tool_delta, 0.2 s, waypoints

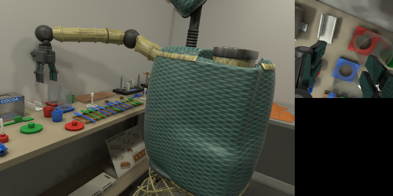R -522 235 1051, 1 100 0, 48 -1 88, 66. Base. Camera 404, 3 26 96, 99 -10 0

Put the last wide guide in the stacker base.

R504457541501501500500 B500500500
